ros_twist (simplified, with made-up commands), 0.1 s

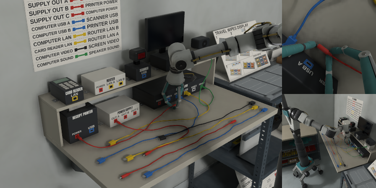R 524 -563 867, 8 -17 -98, 29 95 -14, 26, tips 0 -41 200, 8 5 199, -8 4 200. Base. Camera 107 860 1621, 35 -84 -42, -93 -38 -1

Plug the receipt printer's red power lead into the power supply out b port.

twist: {linear: {x: -0.004, y: 0.002, z: 0.007}, angular: {x: -0.59, y: 0.24, z: 0.01}}
gripper: {position: 0.025}
thumb: {thumb_x: 0.000, thumb_y: 0.000, thumb_z: 0.000}
index: {index_x: 0.000, index_y: 0.000, index_z: 0.000}
middle: {middle_x: 0.000, middle_y: 0.000, middle_z: 0.000}
cmd_vel: {linear: {x: 0.000, y: 0.000}, angular: {z: 0.00}}
